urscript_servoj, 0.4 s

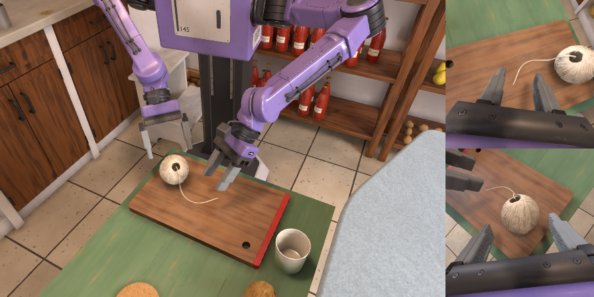R joints 128 1 41 99 68 20 73, 556 77 97, 51 41 -76, 63 -78 0, 94. L joints 118 55 46 103 89 34 -2, 605 222 90, 50 -36 -79, -58 -81 0, 47. Torso joints 673. Camera 1094 419 686, -68 -25 -69, -33 94 -1
servoj([2.2255, 0.0098, 0.7194, 1.7269, 1.1928, 0.3576, 1.2704]) # right
rq_move(0) # right
servoj([2.0598, 0.9586, 0.8044, 1.7899, 1.5517, 0.5924, -0.0391]) # left
rq_move(128) # left
set_torso([0.673])

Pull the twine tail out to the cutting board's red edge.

servoj([2.0313, -0.1099, 0.6870, 1.4706, 1.2325, 0.3235, 1.2083]) # right
servoj([1.9565, 0.8700, 0.8195, 1.6973, 1.5493, 0.5090, 0.0142]) # left
rq_move(141) # left
